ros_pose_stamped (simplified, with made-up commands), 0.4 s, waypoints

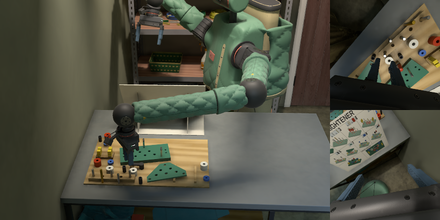R 549 -21 329, 33 27 -90, 64 -77 0, 110. L 901 555 111, -1 0 -100, 6 -100 0, 25. Base. Camera 1322 1781 1140, -36 -77 -53, -90 44 -2
right_pose: {position: {x: 0.5494, y: -0.0209, z: 0.3292}, orientation: {x: -0.916, y: -0.333, z: -0.209, w: 0.073}}
right_gripper: {position: 0.1100}
left_pose: {position: {x: 0.9013, y: 0.5549, z: 0.1112}, orientation: {x: -1.000, y: -0.029, z: 0.003, w: 0.000}}
left_gripper: {position: 0.0253}
base: {forward: 0.0000, left: 0.0000, turn_left: 0.000}

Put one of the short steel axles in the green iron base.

right_pose: {position: {x: 0.5495, y: -0.0209, z: 0.3292}, orientation: {x: -0.916, y: -0.333, z: -0.209, w: 0.074}}
left_pose: {position: {x: 0.9017, y: 0.5551, z: 0.0530}, orientation: {x: -1.000, y: -0.029, z: -0.001, w: 0.001}}
base: {forward: -0.0001, left: 0.0001, turn_left: 0.000}
